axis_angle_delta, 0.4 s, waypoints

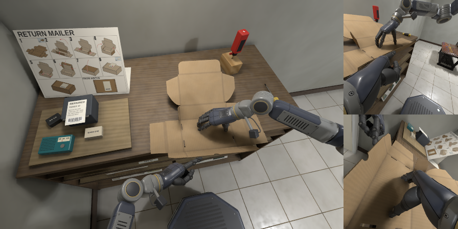R 486 -36 835, 2 2 -100, 25 97 2, 96, tips 15 -12 123, 21 106 124, 3 108 125, -13 107 122, -28 104 102. L 290 119 832, -38 -62 -69, -77 63 -14, 0, tips 27 -84 88, 29 -142 99, 5 -40 64, -10 -37 58, -21 -38 54. Base. Camera 239 217 1473, 48 -12 -87, -20 -98 2

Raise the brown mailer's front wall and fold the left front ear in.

right position: -0.2 -0.1 -1.3; rotation: -0.83 0.53 0.14 3.4; thumb: 0.0 0.0 0.0; index: 0.0 0.0 0.0; middle: -0.2 0.3 0.1; ring: 0.0 0.0 0.0; little: 0.0 0.0 0.0
left position: 4.0 -0.5 2.6; rotation: 0.99 -0.05 0.14 14.5; thumb: 0.0 0.0 0.0; index: -0.6 -0.2 -0.3; middle: 0.0 0.1 0.1; ring: 0.0 0.0 0.0; little: 0.1 0.1 0.1
base: 0.0 -0.1 0.0
